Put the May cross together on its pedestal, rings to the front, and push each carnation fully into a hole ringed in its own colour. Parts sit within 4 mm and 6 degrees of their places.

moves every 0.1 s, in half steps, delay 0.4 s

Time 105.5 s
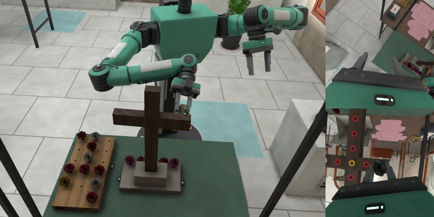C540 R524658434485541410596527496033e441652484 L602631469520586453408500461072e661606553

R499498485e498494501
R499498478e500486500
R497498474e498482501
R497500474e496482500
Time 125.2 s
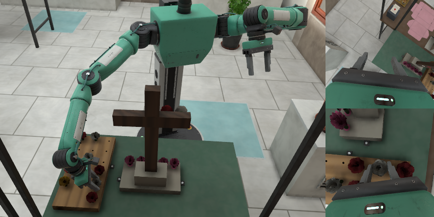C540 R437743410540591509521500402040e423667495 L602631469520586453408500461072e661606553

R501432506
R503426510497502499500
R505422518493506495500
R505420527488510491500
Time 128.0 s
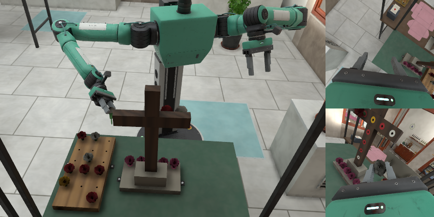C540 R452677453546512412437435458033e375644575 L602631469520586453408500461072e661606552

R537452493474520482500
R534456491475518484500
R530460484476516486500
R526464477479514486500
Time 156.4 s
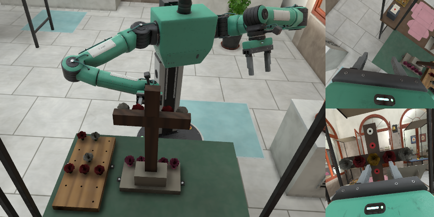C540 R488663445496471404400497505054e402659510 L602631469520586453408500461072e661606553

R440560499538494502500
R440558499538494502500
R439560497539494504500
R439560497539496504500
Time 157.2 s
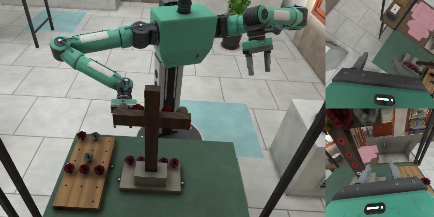C540 R462689443504526403400493494054e383650539 L602631469520586453408500461072e661606552

R437560502539494504500
R437558502539496504500
R440558503538496502500
R441558505538496502500
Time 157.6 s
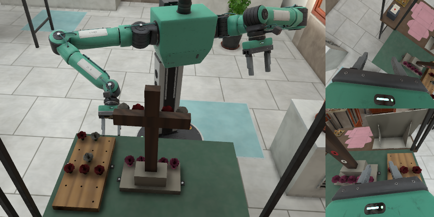C540 R449702442506551414401493489054e380646548 L602631469520586453408500461072e661606552

R443558504536494503500
R446560505534494504500
R448562505531496503500
R453564505529498503500
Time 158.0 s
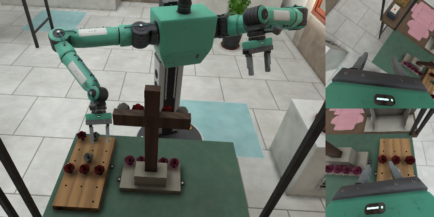C540 R435715442507573432401495484054e379645551 L602631469520586453408500461072e661606553

R468560504522498502500
R483550502513498502500
R495528503
R498508505
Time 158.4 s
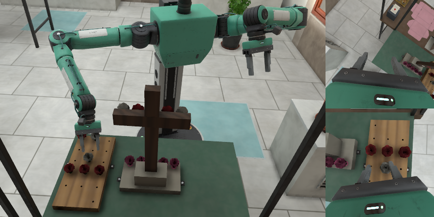C540 R423728443508587452402497480054e380646548 L602631469520586453408500461072e661606553

hold
hold
hold
hold
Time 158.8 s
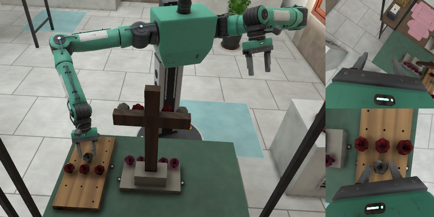C540 R420737443507591459402498478054e381648543 L602631469520586453408500461072e661606553

R502498499
R502496499
hold
hold
hold
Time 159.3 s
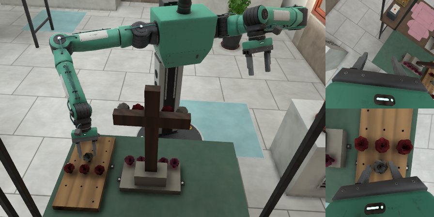C540 R420737443507591459402498478054e381648543 L602631469520586453408500461072e661606553

R502508504
R500520504
R500526504
R500522504
R502510504
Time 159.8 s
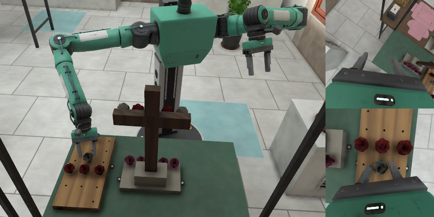C540 R420737443507591459402498478054e381648543 L602631469520586453408500461072e661606553

hold
hold
R501498502499500498472
R501498502
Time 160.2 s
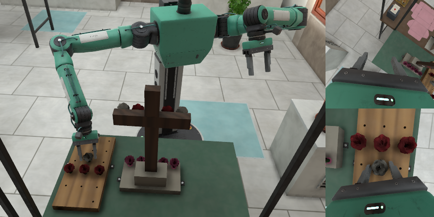C540 R420743443507591459402498478054e382649542 L602631469520586453408500461072e661606553

R499498503500500500500
hold
R501492502
R501474502
R501450502
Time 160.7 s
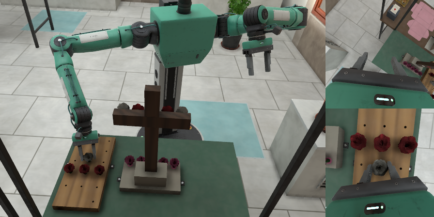C540 R420743443508591459402499478043e382649542 L602631469520586453408500461072e661606553

R504432503
R505426504
R504422503497500499500
R505418502495502498500
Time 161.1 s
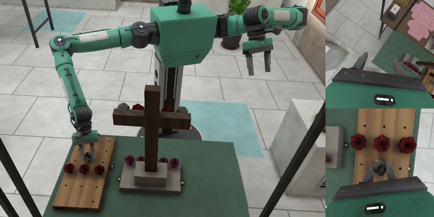C540 R420741443508591459402499478033e382649542 L602631469520586453408500461072e661606553

R508414502492502498500e493496524 Le498502496
R512408500487504498500
R515402499485504497500
R521400500482504496500
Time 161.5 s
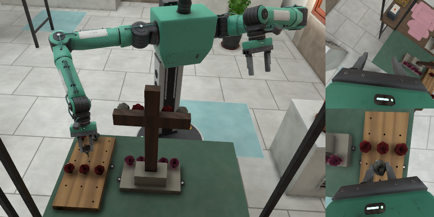C540 R420727443508590458402499479033e380646547 L602631469520586453408500461072e661606553

R525394500477506495500
R530390500469508494500
R532386501467508493500
R534384500464508492500
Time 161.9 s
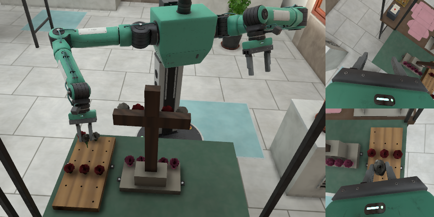C540 R422708443508587451402499481033e378645553 L602631469520586453408500461072e661606552

R534384500464510492500e496506514
R537386500463510491500e498512505
R542390502461510492500
R545396503461510492500
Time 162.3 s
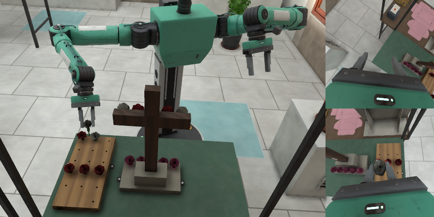C540 R428686442509575434401500487033e377643559 L602631469520586453408500461072e661606552

R549402505462510493500
R553410505464510492500
R559420509462508493500
R564428508461508492500
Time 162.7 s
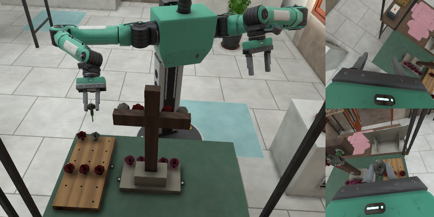C540 R435662442507554416400503494033e376644562 L602631469520586453408500461072e661606552

R569438510461510492500
R575446512463510491500
R583458514463510491500
R588468516462510493500
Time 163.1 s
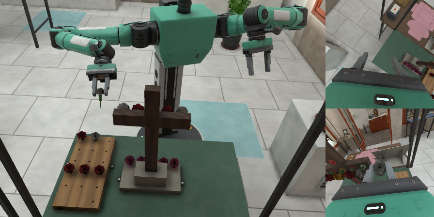C540 R446644442503530405400507499033e377645557 L602631469520586453408500461072e661606552

R593476515462510493500
R593482515464510492500e569514376
R590484515464510492500e578514380
R585484510465510494500
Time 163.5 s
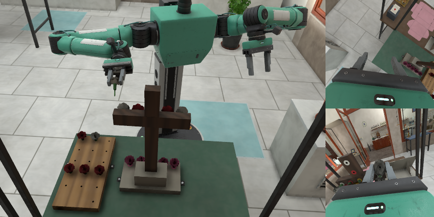C540 R461633444497503400401514503033e382645542 L602631469520586453408500461072e661606552

R581488502469508494500
R571490493474506494500
R545492478482504496500
R520494466490502499500
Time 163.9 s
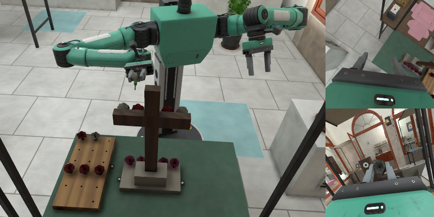C540 R480629447490477403402520506033e395648517 L602631469520586453408500461072e661606552

R504496477
R499498494
R499498503500500500500
hold
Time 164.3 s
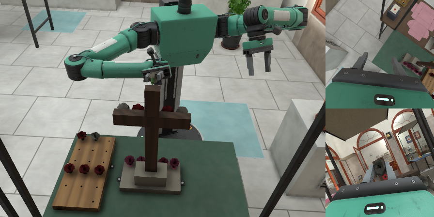C540 R495627445484460410403525506033e411652501 L602631469520586453408500461072e661606552

R503498501
R501498497
R500498491e497494499
R500498487
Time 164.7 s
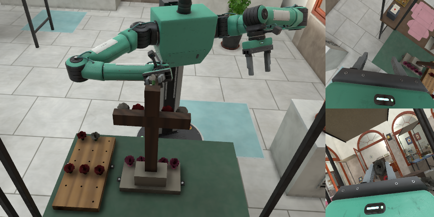C540 R495627441484459410403526506033e412653500 L602631469520586453408500461072e661606553

R500498484
R501498481
R500498479
R500498479
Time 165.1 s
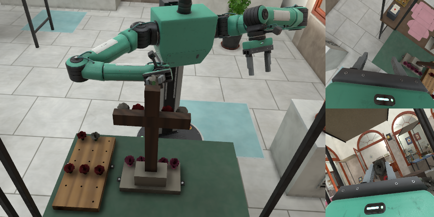C540 R495627440484459410403525506033e412652500 L602631469520586453408500461072e661606552

R498500476
R499500478
hold
hold
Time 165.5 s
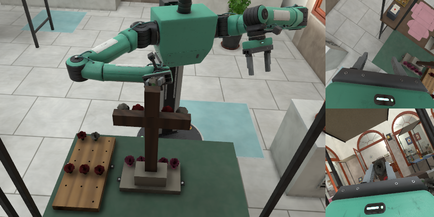C540 R495627437484458411403526506033e412652500 L602631469520586453408500461072e661606552

hold
R497498479
R496498468
R498498462
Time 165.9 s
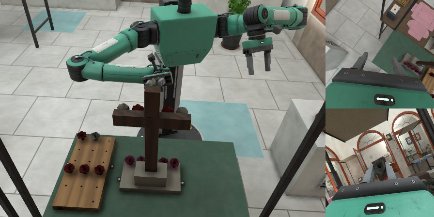C540 R495627435483458411403526506033e413653500 L602631469520586453408500461072e661606552

R497498465e503492496
R497498474
R497500479
R497502490
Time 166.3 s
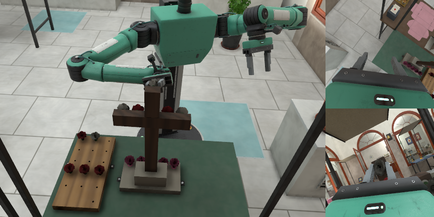C540 R495627433484458411403525506033e413653499 L602631469520586453408500461072e661606552

R497502504
R497502504
R498500501
hold
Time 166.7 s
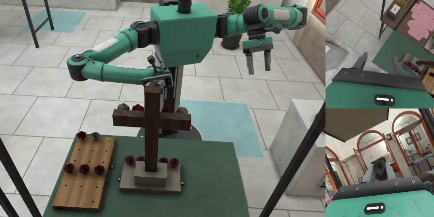C540 R495627431484458411403526506033e413652499 L602631470520586453408500461072e661607552

hold
R497500499503500501510
hold
hold
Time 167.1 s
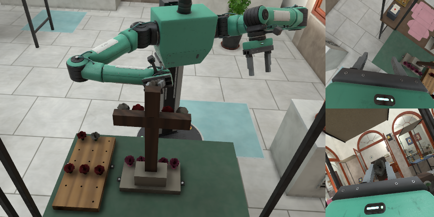C540 R495627431484458411403526506033e413652499 L602632469520586453408500461072e661607552

hold
R503496510
R504496532
R504502557
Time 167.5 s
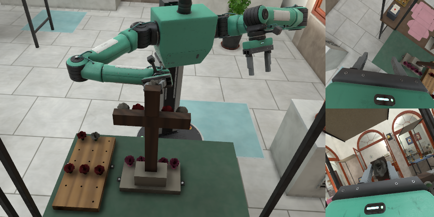C540 R494627431484459410403525506043e413652500 L602631469520586453408500461072e661606552

R499522573509500500500e492504507
R493548575518500499510e490508510
R486576558527500499500e485516515
R482598533535500497500e482520517
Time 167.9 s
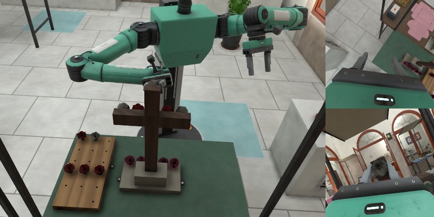C540 R495627433484459410403525506043e412652500 L602631469520586453408500461072e661606553

R479608516539500497500e483518519
R477608512538500499500e482516521
R476604511538500499500
R473600508539500497500
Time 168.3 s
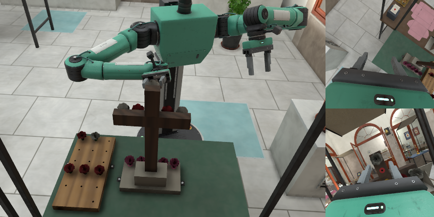C540 R493637447484470406403525508053e409654502 L602631469520586453408500461072e661606552

R469596501539502497500
R463594495538500499500
R458590491538500499500e469492535
R452586487540500499500e470486537
